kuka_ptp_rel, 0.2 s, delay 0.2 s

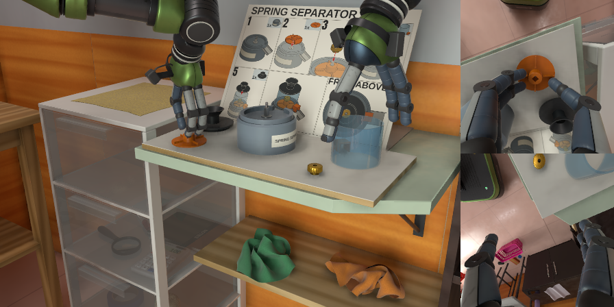R joints 5 45 31 -3 -116 -5, 626 -270 138, 0 0 -100, 100 0 0, 126, tips 0 -75 146, 12 74 147, -12 74 147. L joints -19 19 60 -38 -92 -69, 541 132 46, 0 0 -100, 4 100 0, 35, tips 0 27 145, 12 -25 147, -12 -25 147. Torso joints 829. Camera 88 -741 354, 50 79 -35, 84 -54 -2

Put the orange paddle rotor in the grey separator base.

L: PTP_REL {A1 0.08, A2 0.17, A3 -0.88, A4 -0.02, A5 0.61, A6 0.38}
L: GRIP(35.9)
